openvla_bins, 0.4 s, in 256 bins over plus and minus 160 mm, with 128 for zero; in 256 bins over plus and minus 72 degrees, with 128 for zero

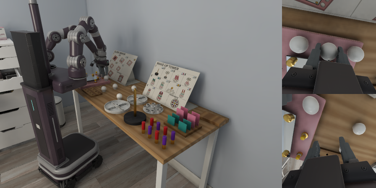R -336 -187 1611, -1 92 40, 94 14 -30, 52. L -384 -200 1784, 15 86 49, 60 32 -74, 43. Base. Camera 600, 1 -92 -40

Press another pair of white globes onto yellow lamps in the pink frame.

128 128 128 128 128 128 142 128 136 131 128 128 128 88 128 128 128
